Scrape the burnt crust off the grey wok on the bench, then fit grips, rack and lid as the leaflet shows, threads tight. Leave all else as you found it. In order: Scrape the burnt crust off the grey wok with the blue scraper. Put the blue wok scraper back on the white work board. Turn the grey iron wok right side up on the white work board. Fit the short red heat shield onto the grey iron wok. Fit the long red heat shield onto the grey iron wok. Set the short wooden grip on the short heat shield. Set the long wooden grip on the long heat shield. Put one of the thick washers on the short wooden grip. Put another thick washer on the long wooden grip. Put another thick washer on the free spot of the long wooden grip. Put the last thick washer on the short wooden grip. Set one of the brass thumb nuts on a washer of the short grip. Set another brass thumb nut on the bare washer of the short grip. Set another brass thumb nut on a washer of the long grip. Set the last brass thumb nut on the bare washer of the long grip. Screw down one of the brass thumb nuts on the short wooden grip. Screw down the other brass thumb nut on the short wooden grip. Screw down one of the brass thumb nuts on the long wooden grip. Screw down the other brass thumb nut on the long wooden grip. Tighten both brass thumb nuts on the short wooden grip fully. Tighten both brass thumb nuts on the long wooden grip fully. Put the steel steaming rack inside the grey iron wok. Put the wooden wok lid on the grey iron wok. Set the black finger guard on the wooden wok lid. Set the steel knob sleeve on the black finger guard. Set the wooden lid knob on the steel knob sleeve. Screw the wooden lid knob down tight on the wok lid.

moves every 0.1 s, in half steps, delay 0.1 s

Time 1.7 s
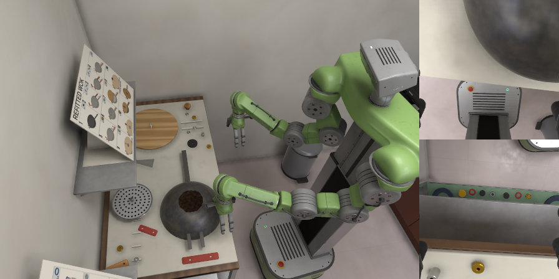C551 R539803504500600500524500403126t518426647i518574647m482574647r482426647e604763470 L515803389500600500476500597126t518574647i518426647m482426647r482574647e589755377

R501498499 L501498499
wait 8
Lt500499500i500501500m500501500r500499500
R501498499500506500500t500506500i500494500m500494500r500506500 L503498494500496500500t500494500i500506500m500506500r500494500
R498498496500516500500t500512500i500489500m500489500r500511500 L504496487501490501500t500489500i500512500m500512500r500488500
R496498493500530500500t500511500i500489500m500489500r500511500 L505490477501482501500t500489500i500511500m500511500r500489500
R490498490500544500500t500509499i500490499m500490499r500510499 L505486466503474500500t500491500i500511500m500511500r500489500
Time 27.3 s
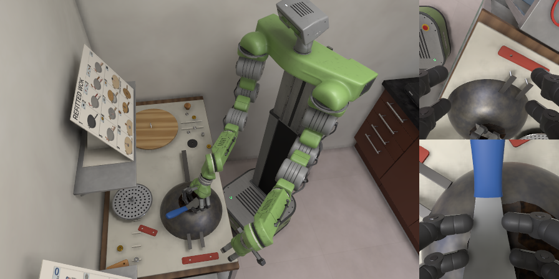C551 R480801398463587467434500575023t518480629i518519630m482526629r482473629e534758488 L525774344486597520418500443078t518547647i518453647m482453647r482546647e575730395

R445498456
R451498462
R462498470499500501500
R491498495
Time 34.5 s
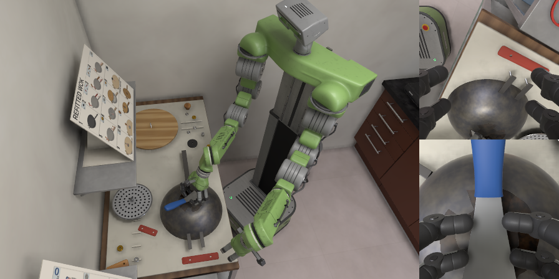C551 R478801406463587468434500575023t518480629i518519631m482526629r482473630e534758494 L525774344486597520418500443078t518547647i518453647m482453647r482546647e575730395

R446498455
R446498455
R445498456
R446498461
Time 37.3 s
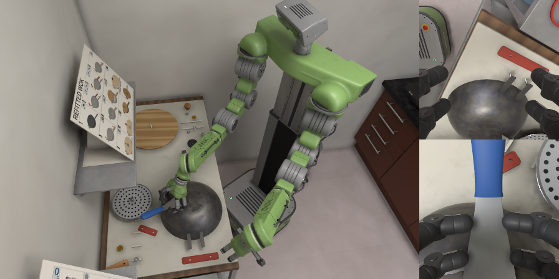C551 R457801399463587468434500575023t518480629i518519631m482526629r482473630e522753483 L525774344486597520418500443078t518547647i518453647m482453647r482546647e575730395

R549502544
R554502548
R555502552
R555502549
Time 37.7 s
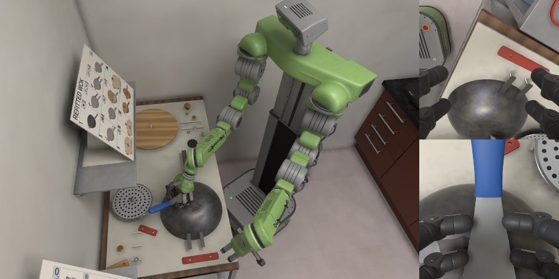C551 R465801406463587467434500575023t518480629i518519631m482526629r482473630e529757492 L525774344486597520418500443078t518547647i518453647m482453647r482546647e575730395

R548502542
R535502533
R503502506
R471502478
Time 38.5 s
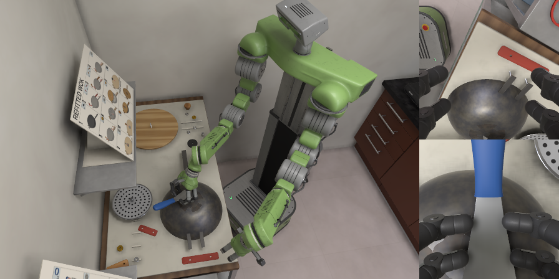C551 R465801406464587468434500575023t518480629i518519631m482526629r482473629e528756490 L525774344486597520418500443078t518547647i518453647m482453647r482546647e575730395

R449498461
R459498470
R480498484
hold
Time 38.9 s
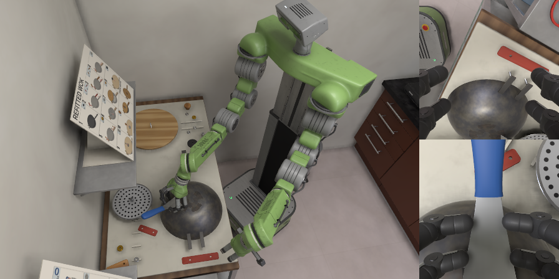C551 R456801398463587468434500575023t518480629i518519631m482526629r482473629e522752482 L525774344486597520418500443078t518547647i518453647m482453647r482546647e575730395

hold
R502498504500500500500
R520498519500500500500
R554500548499500501500
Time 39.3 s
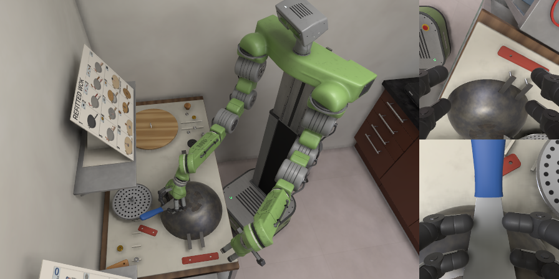C551 R456801398464587468434500575023t518480629i518519631m482526629r482473630e522752482 L525774344486597520418500443078t518547647i518453647m482453647r482546647e575730395

R576502566
R573500566
R561502555
R552502546
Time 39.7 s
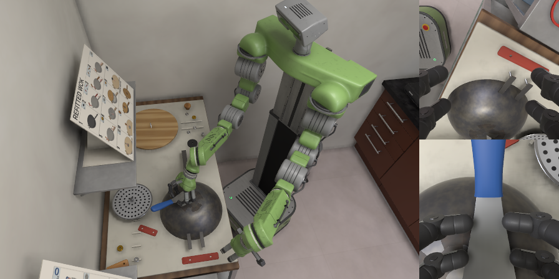C551 R468801408463587467434500575023t518480629i518519631m482526629r482473630e531757494 L525774344486597520418500443078t518547647i518453647m482453647r482546647e575730395

R532502530
R502502504
R472502480
R455500463
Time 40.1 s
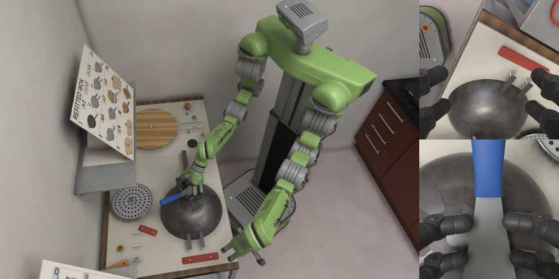C551 R474801414463587467434500575023t518480629i518519631m482526629r482473630e536758500 L525774344486597520418500443078t518547647i518453647m482453647r482546647e575730394

R448500456
R445500456497500503500
R445498456
R445498456
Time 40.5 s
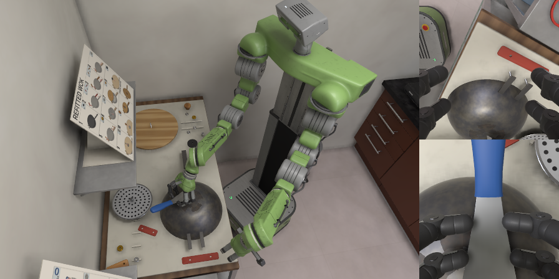C551 R464801405464587468434500575023t518480629i518519631m482526629r482473629e528755490 L525774344486597520418500443078t518547647i518453647m482453647r482546647e575730395

R454492462
R467482474
R483472486
R494470497
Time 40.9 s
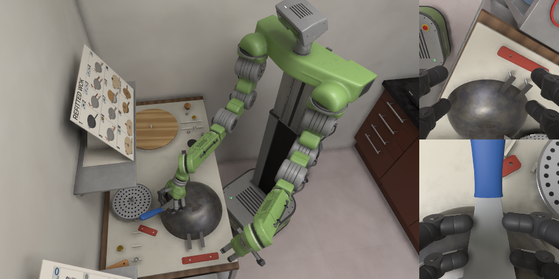C551 R455800397463587467434500575023t518480629i518519630m482526629r482473630e521751482 L524774344486597520418500443078t518547647i518453647m482453647r482546647e575730395

R501476501
hold
hold
hold
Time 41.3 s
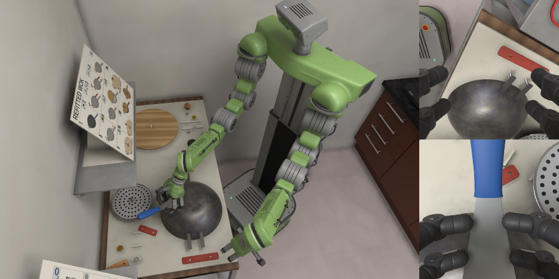C551 R454796396463587467434500575023t518480629i518519630m482526629r482473630e520749481 L525774344486597520418500443078t518547647i518453647m482453647r482546647e575730395

hold
hold
R508500497
R517500488r500505498
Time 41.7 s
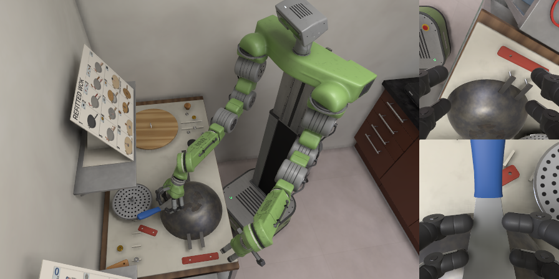C551 R454796396463587467434500575023t518480629i518519630m482526629r482473630e520749481 L525774344486597520418500443078t518547647i518453647m482453647r482546647e575730395

R526504478
R533506471
R537508466
R537506466
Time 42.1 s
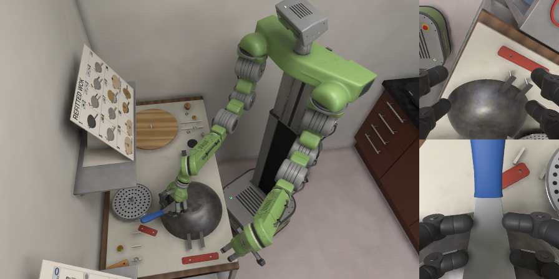C551 R458797392463587467434500575023t518480629i518519630m482526629r482473630e522749478 L525774344486597520418500443078t518547647i518453647m482453647r482546647e575730395

R532508472
R523506481
R515510492
R509510503
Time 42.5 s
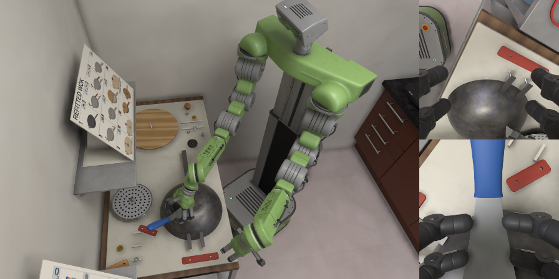C551 R465799385463587467434500575023t518480629i518519630m482526629r482473630e524748475 L525774344486597520418500443078t518547647i518453647m482453647r482546647e575730395

R515506514
R526504525
R541502538
R552502546
